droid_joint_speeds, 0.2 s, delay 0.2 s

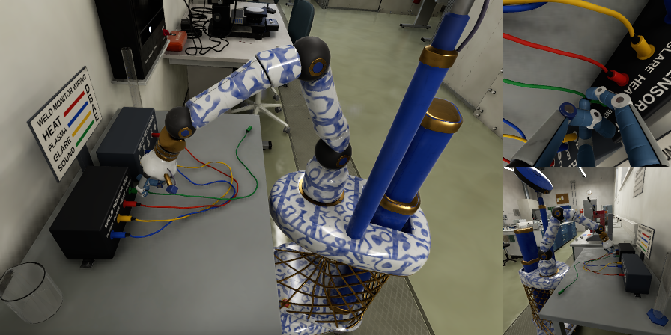R joints -41 21 -6 99 -10 33 24, 543 309 59, 43 16 -89, 84 30 46, 15, tips 0 28 102, 9 1 146, -9 1 146. Torso joints 499. Base. Camera 131 776 650, 19 -74 -65, -95 -30 7

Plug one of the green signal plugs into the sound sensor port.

[0.07, 0.17, 0.03, -0.27, 0.05, 0.09, -0.08, 0.96, 0.000, 0.000, 0.000, 0.006, 0.008, 0.005, -0.006, 0.009, 0.004, 0.000, -0.001, 0.000, 0.00]
